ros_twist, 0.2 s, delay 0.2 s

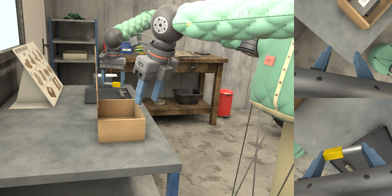R 801 -307 973, 0 0 -100, 87 -50 0, 79. L 807 212 1051, 13 -28 -95, -92 -40 -1, 50. Base. Camera 1026 854 1248, -31 -91 -28, -95 31 4

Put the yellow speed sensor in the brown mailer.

right_twist: {linear: {x: 0.028, y: 0.287, z: 0.000}, angular: {x: 0.02, y: -0.03, z: 0.55}}
right_gripper: {position: 0.069}
left_twist: {linear: {x: 0.001, y: 0.002, z: -0.002}, angular: {x: 0.00, y: 0.00, z: 0.00}}
left_gripper: {position: 0.050}
cmd_vel: {linear: {x: 0.000, y: 0.000}, angular: {z: 0.00}}
